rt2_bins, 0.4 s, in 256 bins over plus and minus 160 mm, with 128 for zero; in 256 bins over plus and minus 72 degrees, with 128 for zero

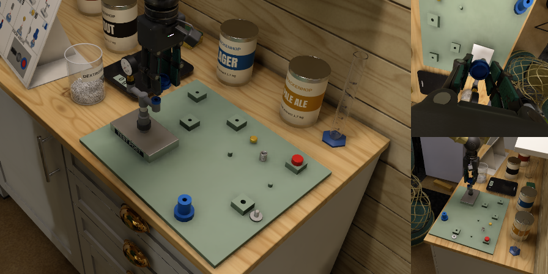R 747 -328 210, 1 1 -100, -99 14 -1, 38. Camera 123 -903 827, 60 43 -68, 63 -77 6

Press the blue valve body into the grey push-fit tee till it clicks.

0 123 130 120 128 128 128 193
